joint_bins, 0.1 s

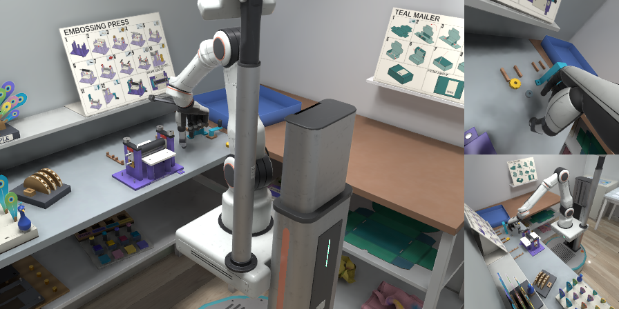R joints 15 8 121 -62 39 75, 563 -222 46, 0 -1 -100, 48 -88 1, 45, tips 22 20 175, 22 110 174, 9 62 105, -14 57 94, -30 56 84. Torso joints 401. Base. Camera -752 971 889, 60 -66 -46, -73 -68 2

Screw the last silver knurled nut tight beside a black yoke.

128 130 126 128 128 127 58 129 131 121 129 125 126 128 128 128 128 128 128 128 128 128 128 128 128 128
